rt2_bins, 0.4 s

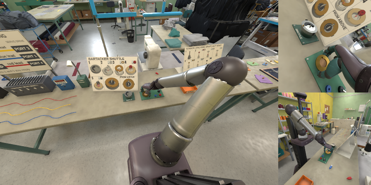R 508 -27 25, 0 0 -100, 86 51 0, 64, tips 15 6 124, 23 84 126, 6 85 125, -10 40 66, -22 39 60. Camera 17 137 675, 62 -13 -78, -21 -98 0

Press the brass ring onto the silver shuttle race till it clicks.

0 128 128 128 128 128 128 138 130 155 124 127 117 127 128 115 125 128 128 125 129 128 126
